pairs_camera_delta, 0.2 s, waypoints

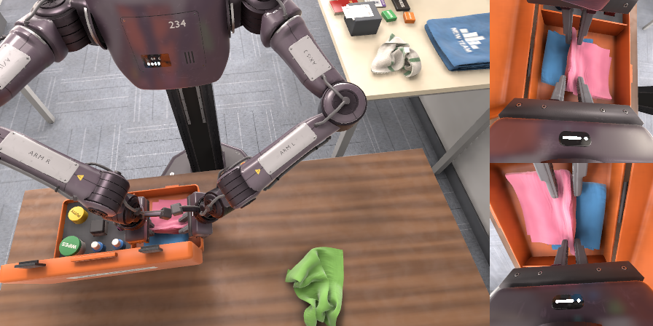R -267 187 929, 5 42 90, 12 90 -43, 13. L -173 176 932, -57 41 71, -12 -90 43, 22. Base. Camera 939, -2 -51 -86

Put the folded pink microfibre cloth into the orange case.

R: position x=+0 y=+0 z=+0 rotation rx=-0.1 ry=+0.0 rz=+0.0 grip=+13 | L: position x=+0 y=+0 z=+0 grip=+4 | base forward=+0 left=+0 turn_left=+0.0
